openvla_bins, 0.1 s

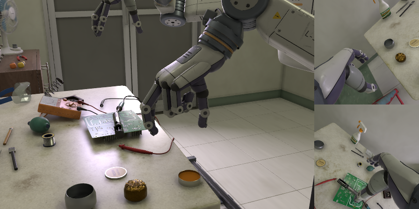R -105 -205 894, 2 95 32, -94 12 -32, 96, tips 15 -12 123, 21 106 124, 4 106 125, -13 107 122, -28 104 102. L 37 32 560, 2 95 31, 98 -8 20, 74, tips 15 -3 125, 24 -93 126, 6 -92 125, -10 -40 66, -21 -39 59. Camera 1147, -2 -95 -31

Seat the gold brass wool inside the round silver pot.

128 128 128 128 128 128 255 128 128 128 128 128 128 128 128 128 128 128 128 128 128 128 120 139 141 128 135 131 203 128 131 128 128 127 127 128 127 128 128 128 128 128 128 128
